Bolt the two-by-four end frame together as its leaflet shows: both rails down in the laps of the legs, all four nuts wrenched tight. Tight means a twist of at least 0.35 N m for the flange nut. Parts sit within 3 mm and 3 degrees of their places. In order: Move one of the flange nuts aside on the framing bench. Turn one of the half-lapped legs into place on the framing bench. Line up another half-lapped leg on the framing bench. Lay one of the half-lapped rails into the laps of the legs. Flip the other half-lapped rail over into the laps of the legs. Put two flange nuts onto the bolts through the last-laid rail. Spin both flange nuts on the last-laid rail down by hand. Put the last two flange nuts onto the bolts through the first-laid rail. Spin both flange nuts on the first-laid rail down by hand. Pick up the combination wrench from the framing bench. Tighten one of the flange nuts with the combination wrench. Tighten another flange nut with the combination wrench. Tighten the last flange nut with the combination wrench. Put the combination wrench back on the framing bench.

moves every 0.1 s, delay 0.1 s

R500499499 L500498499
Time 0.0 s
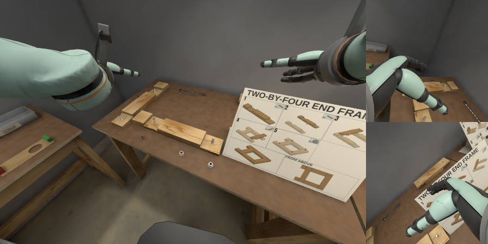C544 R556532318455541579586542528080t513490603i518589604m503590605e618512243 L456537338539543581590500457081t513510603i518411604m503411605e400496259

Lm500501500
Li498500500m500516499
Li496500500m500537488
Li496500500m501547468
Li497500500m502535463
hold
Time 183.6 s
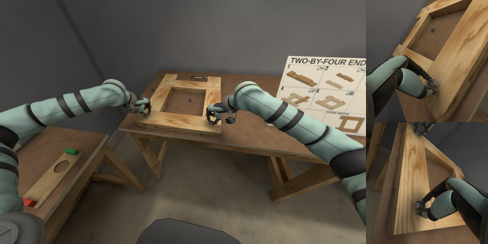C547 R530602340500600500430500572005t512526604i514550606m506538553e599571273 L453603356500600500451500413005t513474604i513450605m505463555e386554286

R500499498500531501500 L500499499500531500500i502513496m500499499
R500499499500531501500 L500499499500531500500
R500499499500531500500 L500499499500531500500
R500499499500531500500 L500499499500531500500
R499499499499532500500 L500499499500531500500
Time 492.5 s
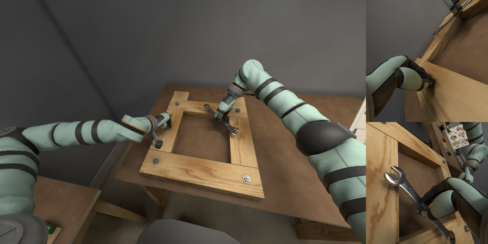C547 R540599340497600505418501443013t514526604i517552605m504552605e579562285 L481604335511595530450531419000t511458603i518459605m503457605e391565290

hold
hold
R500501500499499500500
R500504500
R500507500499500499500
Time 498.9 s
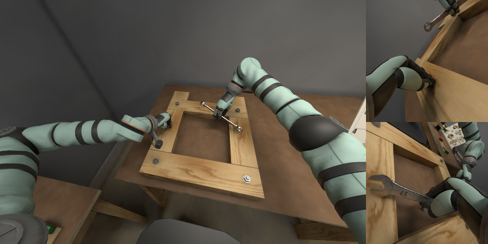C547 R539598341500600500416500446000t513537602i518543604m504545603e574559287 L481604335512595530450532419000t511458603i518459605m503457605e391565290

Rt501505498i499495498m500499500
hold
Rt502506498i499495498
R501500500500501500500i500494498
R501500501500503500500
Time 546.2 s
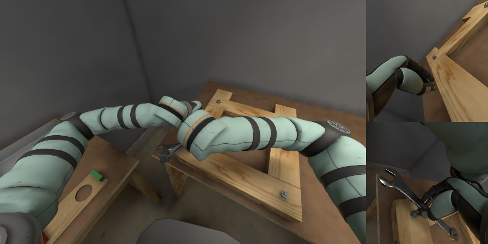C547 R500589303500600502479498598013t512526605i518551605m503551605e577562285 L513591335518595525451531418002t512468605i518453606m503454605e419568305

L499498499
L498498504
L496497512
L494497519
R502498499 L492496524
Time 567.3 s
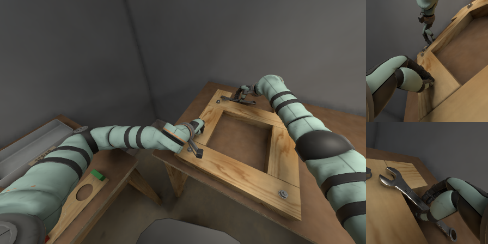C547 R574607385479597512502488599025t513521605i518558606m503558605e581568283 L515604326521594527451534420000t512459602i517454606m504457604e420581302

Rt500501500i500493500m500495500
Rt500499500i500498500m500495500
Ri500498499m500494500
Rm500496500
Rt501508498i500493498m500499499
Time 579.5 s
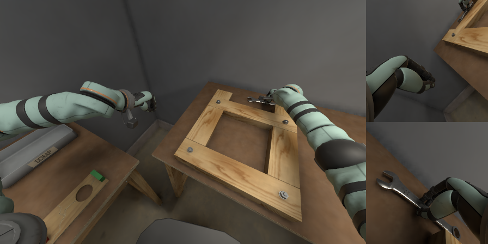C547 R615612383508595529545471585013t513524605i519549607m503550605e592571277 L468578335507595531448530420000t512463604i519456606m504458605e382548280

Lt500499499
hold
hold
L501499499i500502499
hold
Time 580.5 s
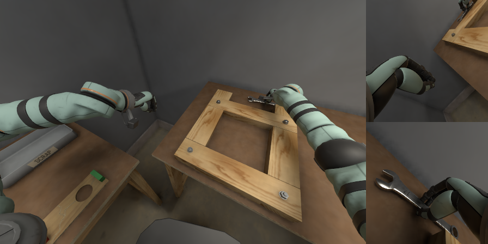C547 R615612383508596529545471585013t512524605i519549606m503551605e592570277 L468579335507595531448530420000t512463603i519456605m504458605e382548280

Rt503513496i498491497 Lt500498500
Rt501505499i499496499m500498500
Rt500499500i501500500m500501500
Ri501501500 Li499503499
Rt500498500i500501500m500502500
Rt500497500i500502500m500502500
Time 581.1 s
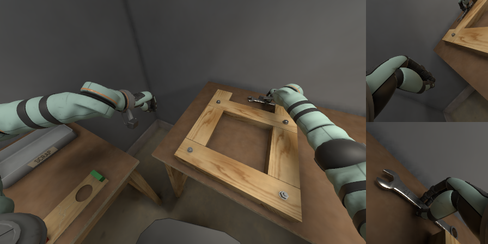C547 R615612383508596529545471585015t512523605i519551606m503552605e592570277 L468579335507595531448530420000t512463604i519456605m504458605e382548280

Rt500495500i500505500m500505500
Rt500491500i500510500m500508500
Rt500491500i499508499
Rt500492500
Rt500493500
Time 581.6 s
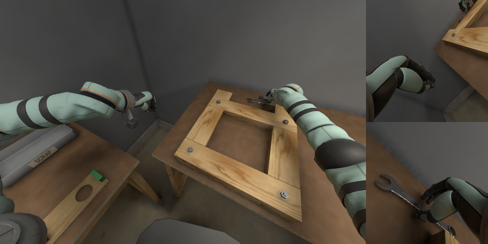C547 R615611383508595529545471585028t513519604i519559606m503559605e592570277 L468579335507595531448530420000t512463604i519456605m504458605e382548280

hold
Rt500495500
R499500497 Li499502499
R499501497
hold
R500499498
R500495498t500496501
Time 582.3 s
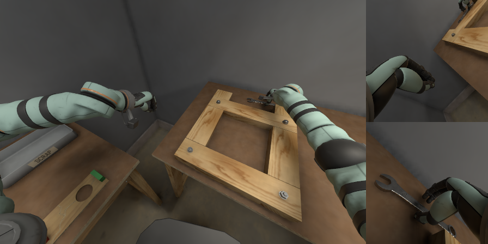C547 R615612383508595529545471585031t513517604i518561605m503561605e592571277 L468579335507595531448530420000t512463604i518456605m504458605e382548280

R499490497
R499482495t500502500
R499473494t500505500
R498468491
R496466486
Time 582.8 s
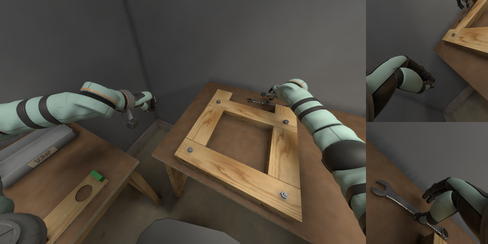C547 R615604382508595529545471585033t513515604i518561605m503561605e596570275 L468579335507595531448530420000t512463604i518456605m504458605e382548280

R494466479
R493466472
R491469465
R489473461500500500500e524501477
R485478457
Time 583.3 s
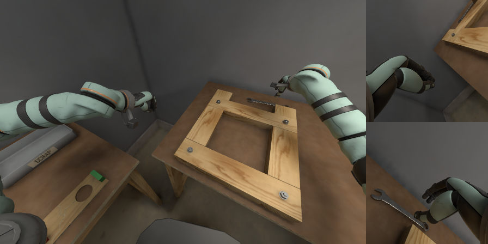C547 R611587370508595529545470584030t513518605i518561605m503561605e608571265 L468579335507595531448530420000t512463604i518456605m504458605e382548280

R482484453500499500500
R481489451501499499500
R481491451501500499500 Lt500499499i500502500
R481491454501500500500
R482492457 Li500503499
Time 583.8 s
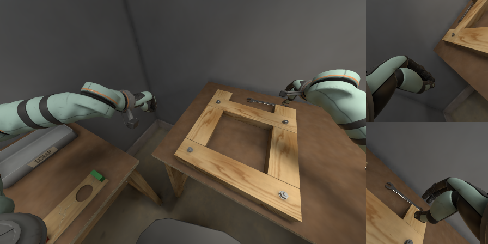C547 R602578345510594533544466583030t513518605i518561605m503561605e620573250 L468579335507595531448530420000t512463603i518455606m504458605e382548280

R487494467500500500500
R492496479e506495491
R495498489
hold
hold
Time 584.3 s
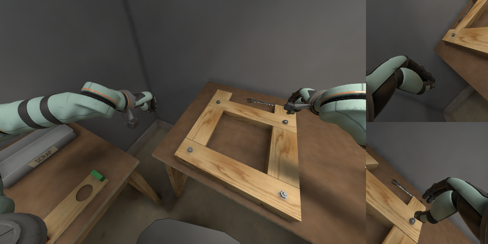C547 R595576330511593534543465583030t513518605i518561605m503561605e625572242 L468579336507595531448530420000t512463603i518456605m504458605e382548281

hold
hold
hold
R500498498
R500498497
R500498498 Lt500498500
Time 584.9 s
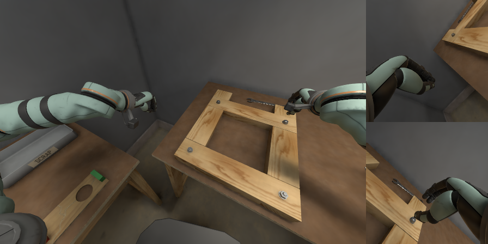C547 R595576330510594533543466583030t513518605i518561605m503561605e625572242 L468579335507595531448530420000t512463603i518456605m504458605e382548281

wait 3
Lt500499500i500501500m500499500
Lt500506500i500495500m500493500
Lt500515501i501487501m500488501
Lt500519500i500484500m500485500
Lt500515500m500488500
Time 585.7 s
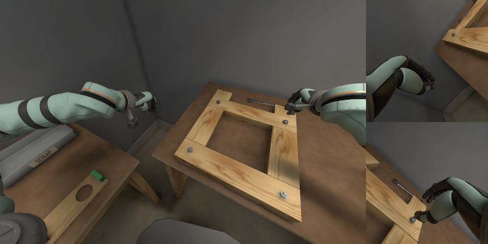C547 R595576330510594533544466583030t513518605i518561605m503561605e625572242 L468579335507595531448530420000t512465604i519454606m503454605e382548281

Lt500508500
Lt501503500i499498499
hold
hold
hold
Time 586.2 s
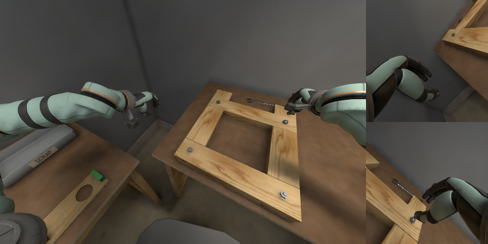C547 R595576330510594533544466583030t513518605i518561605m503561605e625572242 L468579335507595531448530420030t513482604i518439605m503440605e382548281

hold
hold
hold
hold
hold
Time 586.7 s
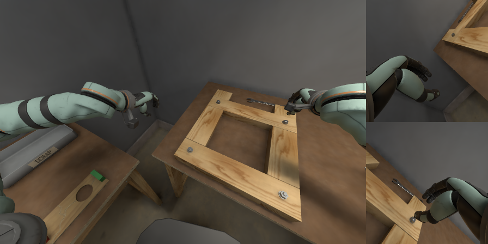C547 R595576330510594533544466583030t513518605i518561605m503561605e625572242 L468579335507595531448530420030t513482604i518439605m503440605e382548281

done
